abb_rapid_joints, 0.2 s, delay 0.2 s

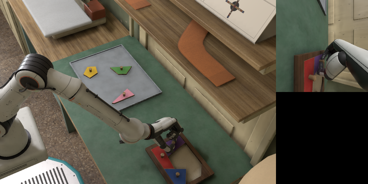R joints 36 33 103 -74 -33 11, 703 -343 825, 45 -50 -74, 75 67 1, 2, tips 24 47 155, 26 79 157, 9 62 102, -14 57 90, -30 56 82. Torso joints 435. Camera 197 -929 1980, 32 60 -73, 88 -47 0
MoveAbsJ [35.9,32.9,102.8,-74.3,-33.4,11.3], vmax, fine, tool0;
g_MoveTo 2.4;
Set_thumb [24.4,46.6,154.9];
Set_index [26.1,78.9,157.2];
Set_middle [9.4,61.7,101.5];
Set_ring [-14.2,57.3,90.3];
Set_little [-30.1,55.6,81.5];
Set_torso [434.7];

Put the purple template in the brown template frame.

g_MoveTo 5.0;
Set_thumb [24.4,44.1,155.3];
Set_index [26.1,80.9,157.4];
Set_middle [9.3,61.6,101.9];
Set_ring [-14.3,57.5,90.1];
Set_little [-29.8,55.5,81.9];
